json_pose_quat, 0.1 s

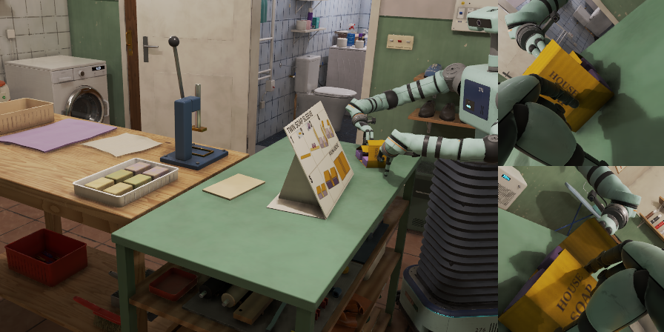R 517 -24 906, 0 38 -92, 1 92 38, 54, tips 12 -6 105, 13 85 105, 5 37 63. L 518 152 890, -1 -29 -96, 1 96 -29, 54, tips 13 6 105, 13 -86 103, 5 -36 62. Base. Camera 1225 1824 1504, -11 -93 -34, -99 11 3
{"right": {"position": [0.517, -0.024, 0.906], "rotation": [0.002, -0.005, -0.981, -0.194], "gripper": 0.054, "thumb": [0.012, -0.006, 0.105], "index": [0.013, 0.085, 0.105], "middle": [0.005, 0.037, 0.063]}, "left": {"position": [0.518, 0.152, 0.890], "rotation": [0.002, -0.005, -0.989, 0.148], "gripper": 0.054, "thumb": [0.013, 0.006, 0.105], "index": [0.013, -0.086, 0.103], "middle": [0.005, -0.036, 0.062]}, "base": [0.000, 0.000, 0.000]}

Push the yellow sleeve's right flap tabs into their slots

{"right": {"position": [0.517, -0.024, 0.899], "rotation": [0.001, -0.005, -0.993, -0.116], "gripper": 0.053, "thumb": [0.012, -0.005, 0.105], "index": [0.013, 0.084, 0.105]}, "left": {"position": [0.518, 0.151, 0.891], "rotation": [0.001, -0.005, -0.989, 0.150], "gripper": 0.056, "thumb": [0.013, 0.005, 0.105], "index": [0.013, -0.090, 0.102], "middle": [0.005, -0.037, 0.061]}}
